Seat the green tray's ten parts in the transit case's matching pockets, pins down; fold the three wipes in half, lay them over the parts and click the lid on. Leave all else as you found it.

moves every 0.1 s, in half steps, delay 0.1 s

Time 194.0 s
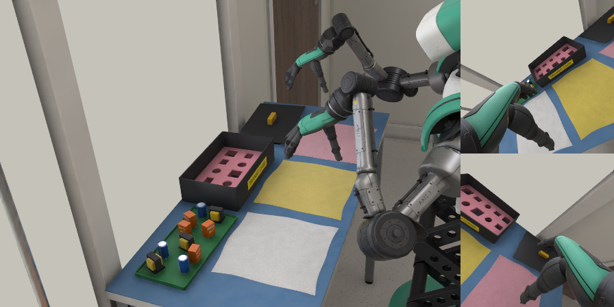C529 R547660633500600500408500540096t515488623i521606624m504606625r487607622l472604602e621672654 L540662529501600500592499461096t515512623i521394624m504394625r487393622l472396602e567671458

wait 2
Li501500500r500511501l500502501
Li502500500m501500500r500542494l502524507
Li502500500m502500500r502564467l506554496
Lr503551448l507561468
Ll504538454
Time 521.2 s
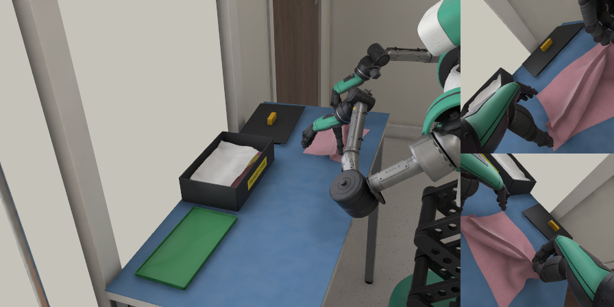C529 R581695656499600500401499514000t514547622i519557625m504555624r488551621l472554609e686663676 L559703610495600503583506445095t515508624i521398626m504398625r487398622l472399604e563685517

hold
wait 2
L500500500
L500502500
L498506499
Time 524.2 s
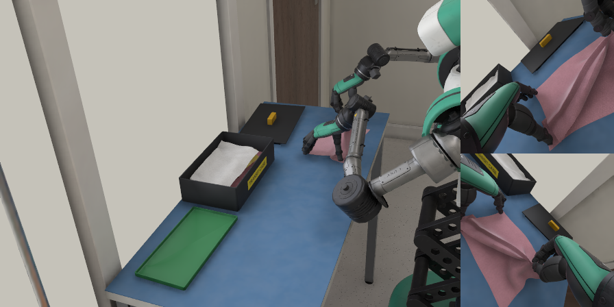C529 R581695656499600500401499514000t514547622i519557625m504555624r488551621l472554609e686663676 L560708609495600503584506446092t515505625i521398626m504398625r487398622l472399604e564687515

L519502492t502506499
L519504492t502508498
L518504494t502507498
L519504492t501506498
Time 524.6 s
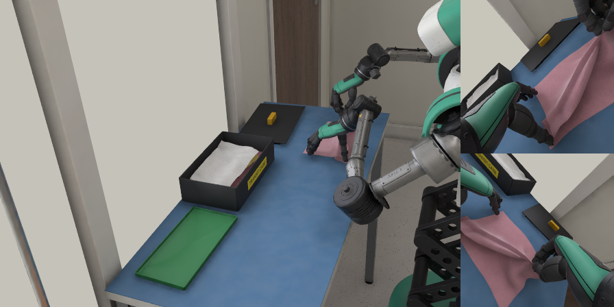C529 R582695656499600500401499514000t514547622i519557625m504555624r488551621l472554609e686663676 L563708608495600503584506447093t515506625i521398626m504398625r487398622l472399604e565688514

L521504493
L519502492
L518502494
L518502494
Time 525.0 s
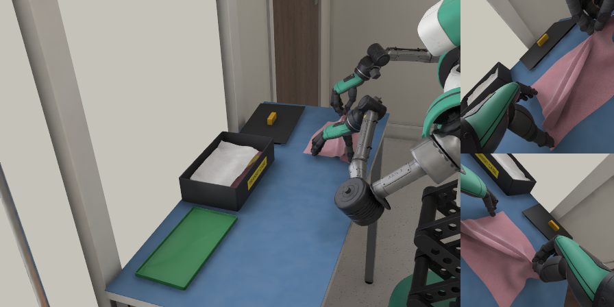C529 R582695656499600500401499514000t514547622i519557625m504555624r488551621l472554609e686663676 L567708606495600503584506446096t516510624i521398626m504398625r487398622l472399604e566689514

L518502494
L519502492
L519504492t500502499
L516504492
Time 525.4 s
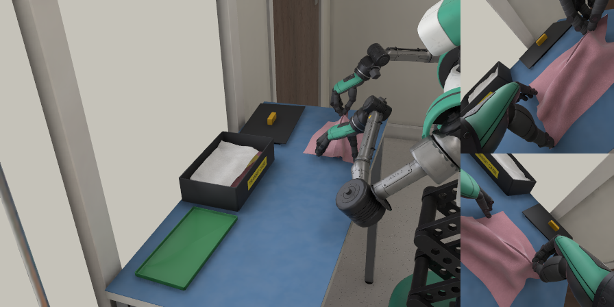C529 R581695656499600500401499514000t514547622i519557625m504555624r488551621l472554609e686663676 L570708605495600503584506446096t516510624i521398626m504398625r487398622l472399604e566690514

L516504492t500502499
L512504494
Lt501503500
L504502498t501503500
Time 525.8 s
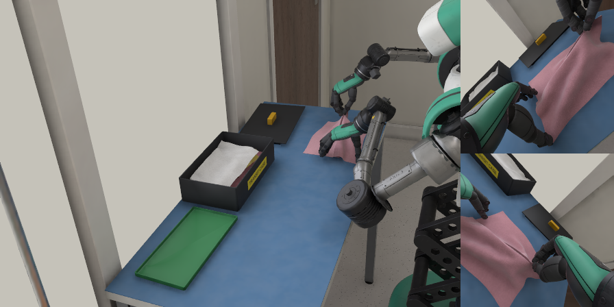C529 R582695656499600500401499514000t514547622i519557625m504555624r488551621l472554609e686663676 L572708604495600503584506447092t515505624i521398626m504398625r487398622l472399604e567690513

hold
Lt501503499
Lt501502499
L500500500500500500500t501501499
Lt502500500
Lt502498501
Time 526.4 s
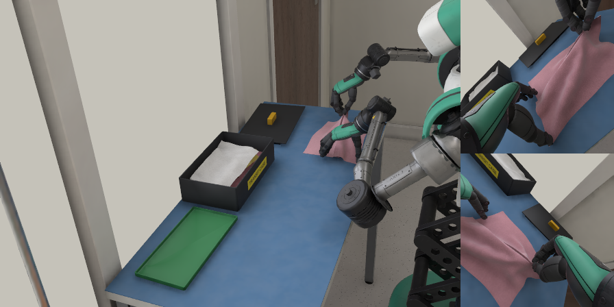C529 R582695656499600500401499514000t514547622i519557625m504555624r488551621l472554609e686663676 L572708604495600503584506446093t515506624i521398626m504398625r487398622l472399604e567690514

L500494503500502503500
L499490504
L494488508t500499500
L489490511t499503500
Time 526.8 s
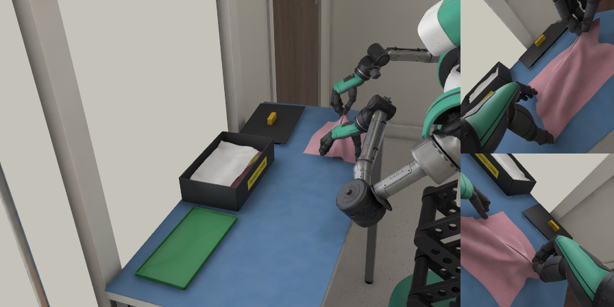C529 R582695656499600500401499514000t514547622i519557625m504555624r488551621l472554609e686663676 L572707604494600503584506446091t517504625i521398626m504398625r487398622l472399604e567690514

L484492518t498504500
L483496522
L482498524
L482500524
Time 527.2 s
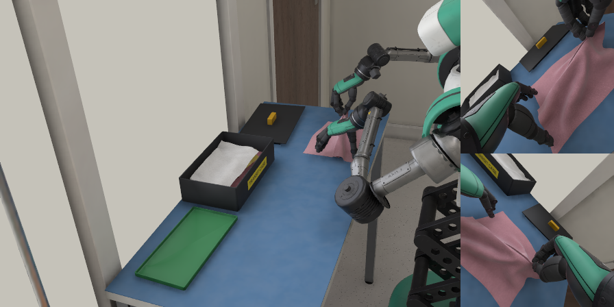C529 R582695656499600500401499514000t514547622i519557625m504555624r488551621l472554609e686663676 L569706608494600503584506446094t515507624i521398626m504398625r487398622l472399604e566689517

L484502518
L489506511
L494508508
L496510505
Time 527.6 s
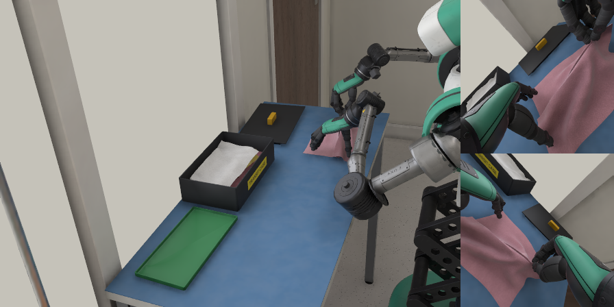C529 R582695656499600500401499514000t514547622i519557625m504555624r488551621l472554609e686663676 L566706612494600503584506446095t515508624i521398626m504398625r487398622l472399604e566688519

L498508503
hold
L500502500
hold
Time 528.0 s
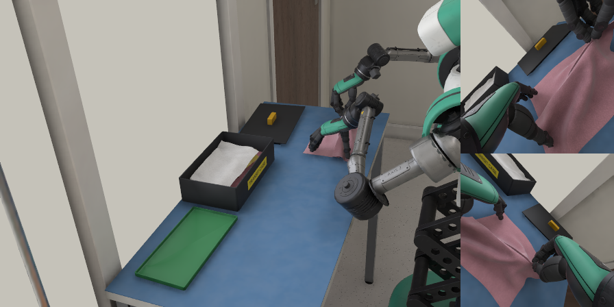C529 R582695656499600500401499514000t514547622i519557625m504555624r488551621l472554609e686663676 L565708613494600503584506446095t515508624i521398626m504398625r487398622l472399604e567688519

hold
hold
hold
Lt501500500
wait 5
L504500498
L510502497
L514502495
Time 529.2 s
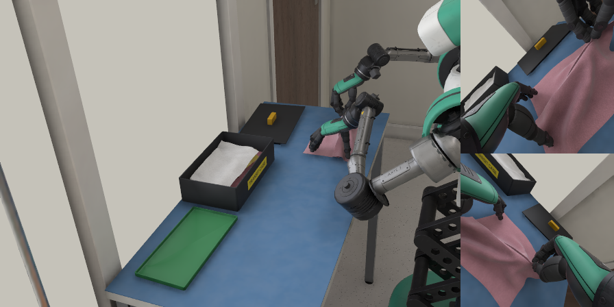C529 R581695656499600500401499514000t514547622i519557625m504555624r488551621l472554609e686663676 L566708612494600503584506446094t515508624i521398626m504398625r487398622l472399604e567689519

L518502494
L519502492
L518502494t502503499
L516502492t502504499
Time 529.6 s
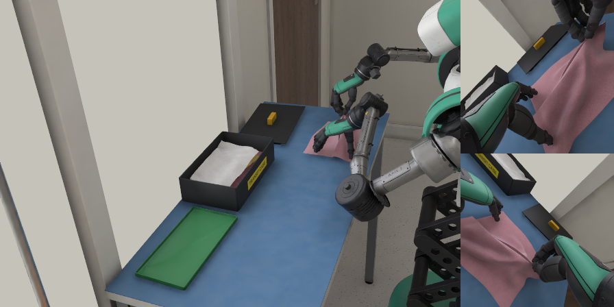C529 R581695656499600500401499514000t514547622i519557625m504555624r488551621l472554609e686663676 L569708611495600503584506446092t515505625i521398626m504398625r487398622l472399604e567689519

L516502492t502505499
L516502492t501505499
L518502494
L518502494t500504498
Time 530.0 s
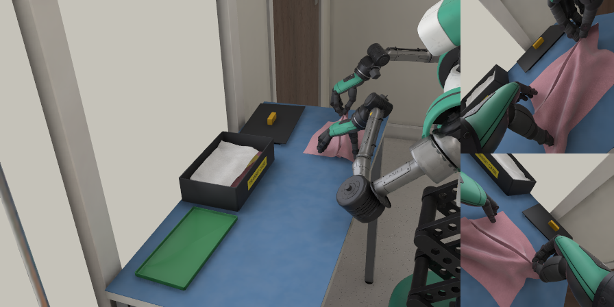C529 R582695656499600500401499514000t514547622i519557625m504555624r488551621l472554609e686663676 L572708610494600503584506446094t516507625i521398626m504398625r487398622l472399604e568690519

L518502494t500505498
L518502494
L518502494t501503499
L516502492t501501500
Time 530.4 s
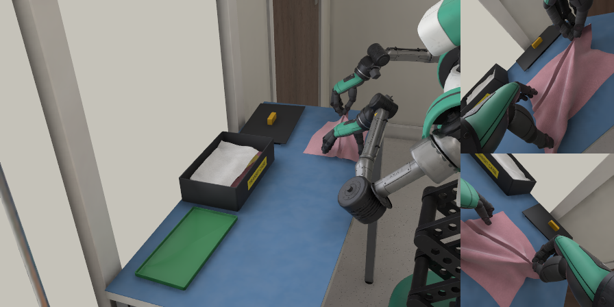C529 R582695656499600500401499514000t514547622i519557625m504555624r488551621l472554609e686663676 L575708608494600503584506446096t515510623i521398626m504398625r487398622l472399604e569691519

L516502492t501500500
L513502493t501499500
Lt501499500
Lt501499501
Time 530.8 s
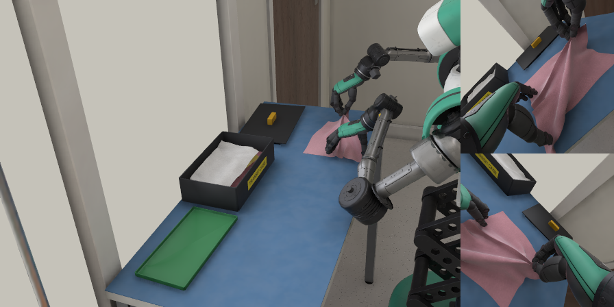C529 R581695656499600500401499514000t514547622i519557625m504555624r488551621l472554609e686663676 L578708607495600503584506446091t515504624i521398626m504398625r487398622l472399604e569692519

hold
hold
hold
Lt502501499
L499494502500500500500
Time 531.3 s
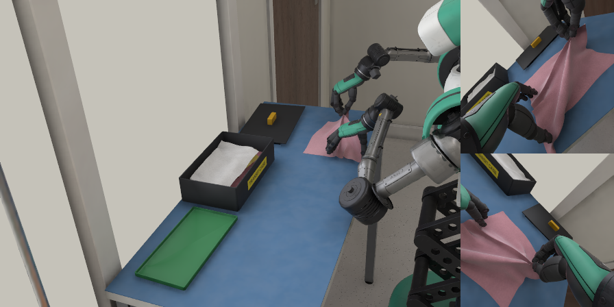C529 R582695656499600500401499514000t514547622i519557625m504555624r488551621l472554609e686663676 L578708607495600503584506446090t515503625i521398626m504398625r487398622l472399604e569692519

L498486503
L496478505502500501500t501502500
L498476503t499504500
L498480503t498504500
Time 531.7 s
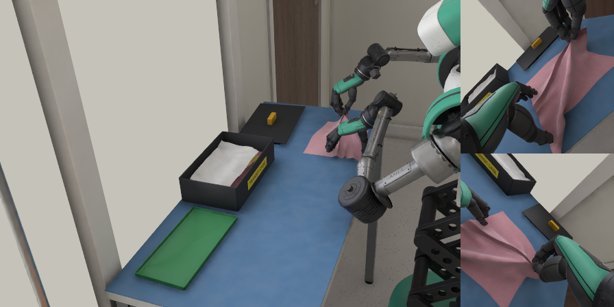C529 R581695656499600500401499514000t514547622i519557625m504555624r488551621l472554609e686663676 L577706608495600503584506446091t517504624i521398626m504398625r487398622l472399604e569691520

L499488502
Lt499501500
hold
hold
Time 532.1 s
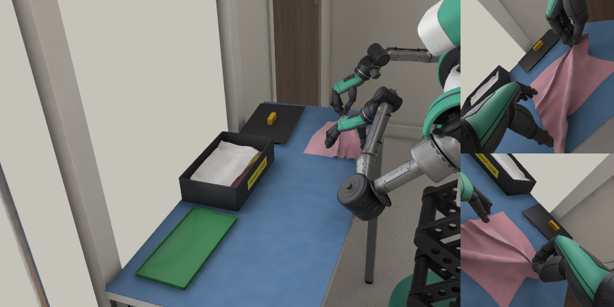C529 R582695656499600500401499514000t514547622i519557625m504555624r488551621l472554609e686663676 L577703608495600503584506446095t515508624i521398626m504398625r487398622l472399604e569691521

L500500500t500495500i500503500m500505500r500505500l500505502
L499500502t500489500i500509500m500511500r500511500l500509504
L495500504t500489500i500511500m500512500r500512500l500511504
L494498505t500490500i500510500m500512500r500512500l500511502
L494498508500500497500t500489500i500510500m500512500r500512500l500511500
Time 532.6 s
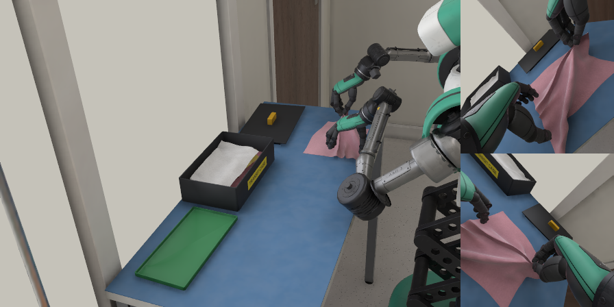C529 R582695656499600500401499514000t514547622i519557625m504555624r488551621l472554609e686663676 L576703608495600503584506446073t515497625i521409626m504409625r487410622l473412610e569691521

L494498508t500488500i500510500m500512500r500512500
L491498508t500490500i500510500m500512500r500512500l499508499
L491498508t500490500i500511500m500512500r500512500l500505500
L491500508498500499500t500491500i500512500m500505500r500505500l500506500
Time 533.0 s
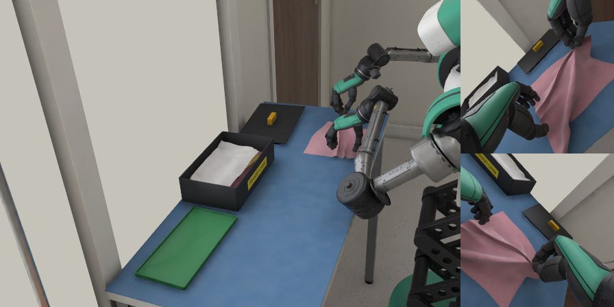C529 R582695656499600500401499514000t514547622i519557625m504555624r488551621l472554609e686663676 L575703610496600503584505446047t515484625i521421626m504424625r487425622l472424609e569690522

L494500508t500492500i500507500m500505500r500505500l500505500
L492498507498498499500t500496500i500505500m500503500r500502500e492490507
L492498507t500499499i500503499m500502499e486484505
L491498508t500493498i500506498m500503499e486482502
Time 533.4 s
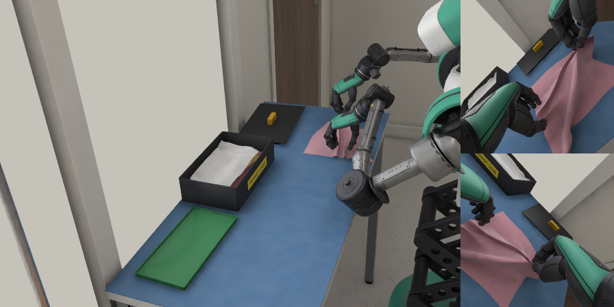C529 R582695656499600500401499514000t514547622i519557625m504555624r488551621l472554609e686663676 L573703612497600502584504446030t515476625i521431626m504431625r487431622l472429609e568689524

L491500508500500497500t500499500i500501500m500501500e488482503
L492500507e488482503
L492500507t500502501i500497501e488482503
L491498508498498499500i500499500e489482504
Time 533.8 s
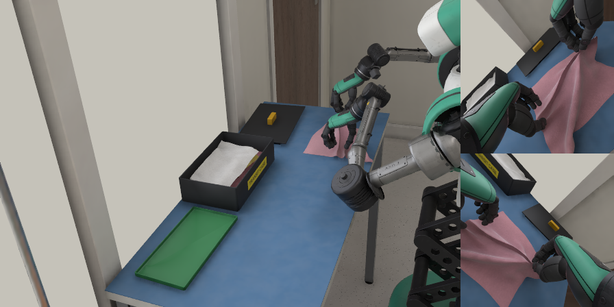C529 R582695656499600500401499514000t514547622i519557625m504555624r488551621l472554609e686663676 L572703613498600501584502446027t515475624i521432626m504432625r487431622l472429609e565685524

L491498508e491484505
L494498508500500497500e495490504
L495498506
L495498504
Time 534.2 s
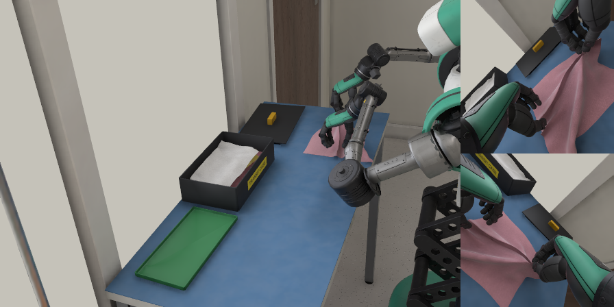C529 R582695656499600500401499514000t514547622i519557625m504555624r488551621l472554609e686663676 L570703615500600501585501447028t515475625i521432625m504432625r487431622l472429609e563682525

hold
L499500502
hold
hold
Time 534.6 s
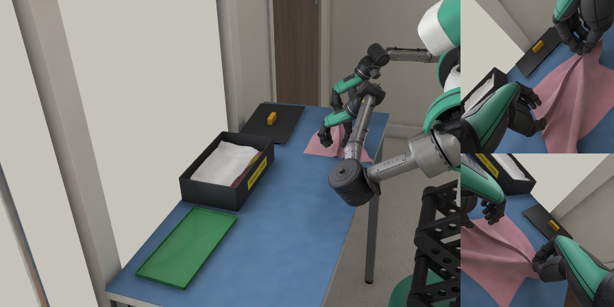C529 R582695656499600500401499514000t514547622i519557625m504555624r488551621l472554609e686663676 L570703616500600501585501447028t515475625i521432625m504432625r487431622l472429609e563682525

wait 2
L501500498
L501502498
L500508500
L500512500
L500514500498498499500
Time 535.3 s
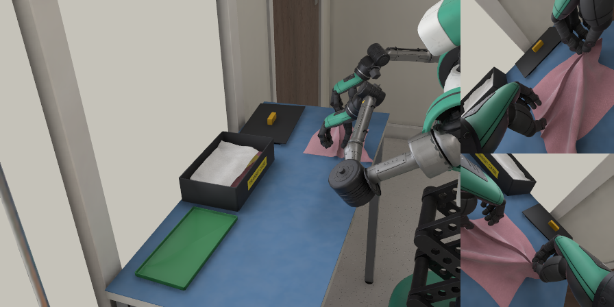C529 R582695656499600500401499514000t514547622i519557625m504555624r488551621l472554609e686663676 L570704616500600501585501447028t515475625i521432625m504432625r487431622l472429609e564682525

L500516500
L500516500
L500514500
L501508498
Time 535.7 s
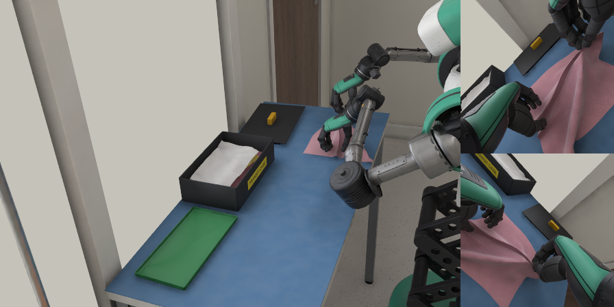C529 R582695656499600500401499514000t514547622i519557625m504555624r488551621l472554609e686663676 L570707616500600500585500447028t515475625i521432625m504432625r487431622l472429609e564683525

L501504498
L500502500
hold
hold
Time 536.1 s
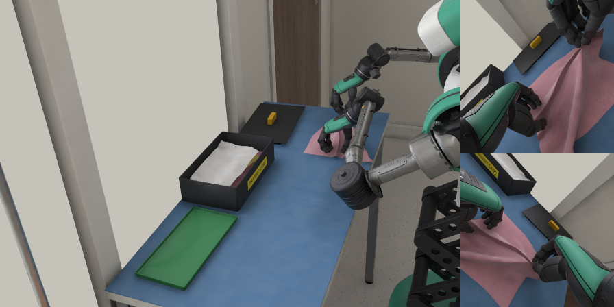C529 R582695656499600500401499514000t514547622i519557625m504555624r488551621l472554609e686663676 L570708616500600500585500447028t515475625i521432625m504432625r487431622l472429609e565684524

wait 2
L500502500
hold
L501504498
L501504498
hold
